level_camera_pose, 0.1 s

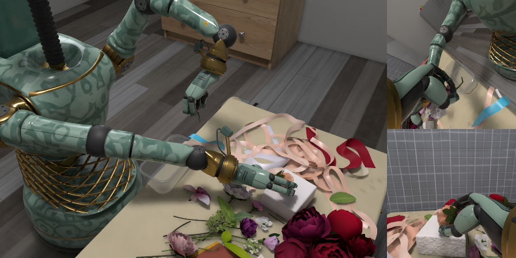R 195 600 508, 80 54 25, 49 -35 -80, 40, tips 13 14 104, 18 68 105, 4 65 105. L 1 539 679, 0 100 0, 61 0 80, 0, tips 15 -33 90, 16 -43 92, 6 -37 54. Camera 1069, -1 65 76, 100 1 0
R549650377580554525549465420040t500500500i500500500m500500500 L500635420500600500561500580000t500500500i500500500m500500500

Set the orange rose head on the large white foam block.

R549650377580554525549465420026t500506499i500497500m500498499 Lt500497499i501504498
